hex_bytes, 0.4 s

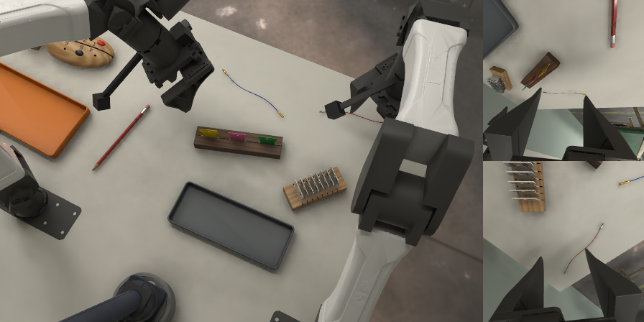R 201 739 378, -2 100 1, -54 -2 84, 75. L -142 705 432, 42 91 5, -41 14 90, 75. Camera 815, -3 92 39, 100 4 0

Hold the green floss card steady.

7F88F78607F87F59C129877264F8868BE7059D4298
